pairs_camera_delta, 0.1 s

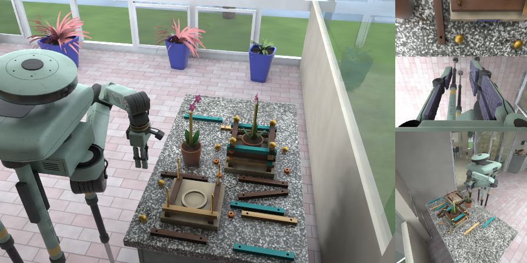R -200 105 1283, 0 80 59, -20 58 -79, 35. Base. Camera 967, 0 -81 -59

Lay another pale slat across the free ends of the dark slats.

position x=+0 y=+0 z=+0 | base forward=+0 left=+36 turn_left=+0.0
